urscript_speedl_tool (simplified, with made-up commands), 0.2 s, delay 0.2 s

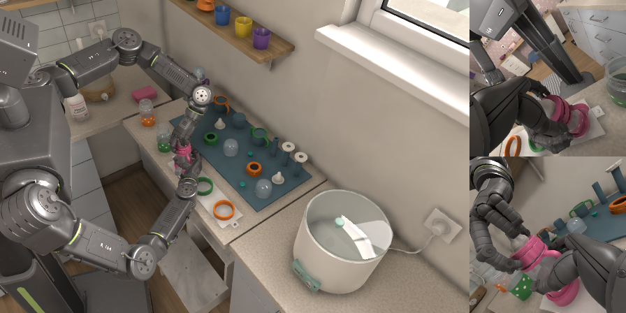R -137 956 919, -59 14 79, 80 0 60, 61, tips 14 3 105, 18 76 105, 4 77 106, -10 76 102, -23 74 92. L -144 906 926, 0 100 0, 67 0 74, 61, tips 19 -2 105, 19 -76 105, 4 -75 106, -8 -36 47, -18 -35 43. Base. Camera 1028, 4 72 69, 100 -5 0

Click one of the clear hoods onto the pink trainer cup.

right: speedl(in_tool([-0.019, -0.013, -0.214, 0.00, 0.00, 0.00]), a=5)
right: rq_move(11)
right: set_thumb([0.000, 0.000, 0.000])
right: set_index([0.000, 0.000, 0.000])
right: set_middle([-0.005, -0.006, 0.001])
right: set_ring([0.000, 0.000, 0.000])
right: set_little([-0.001, 0.007, 0.000])
left: speedl(in_tool([0.051, 0.082, -0.111, -0.01, -0.01, -0.75]), a=5)
left: rq_move(31)
left: set_thumb([-0.005, -0.004, 0.001])
left: set_index([0.000, 0.000, 0.000])
left: set_middle([0.000, 0.000, 0.000])
left: set_ring([0.000, -0.008, 0.010])
left: set_little([0.000, 0.000, 0.000])
set_base([0.000, 0.000, 0.00])
